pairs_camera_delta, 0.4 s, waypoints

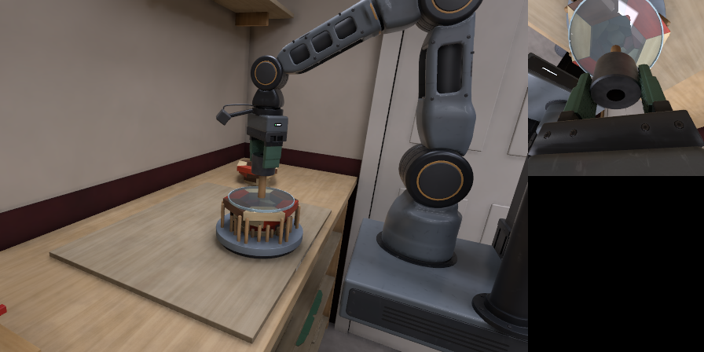R 0 -39 690, -7 96 28, -48 -28 83, 54. Base. Camera 373, 7 -96 -29

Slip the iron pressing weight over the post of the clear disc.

position x=-1 y=+28 z=+8 rotation rx=-0.2 ry=+0.1 rz=-0.3 grip=-10 | base forward=+0 left=+0 turn_left=+0.0
